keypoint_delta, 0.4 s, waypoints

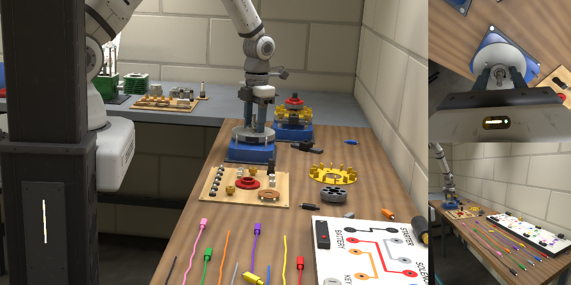R 129 400 1534, 0 100 0, 54 0 -84, 49. Base. Camera 473, 1 28 96, 100 -4 0

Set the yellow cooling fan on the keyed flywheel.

R514429490500500494502500507 B500500500
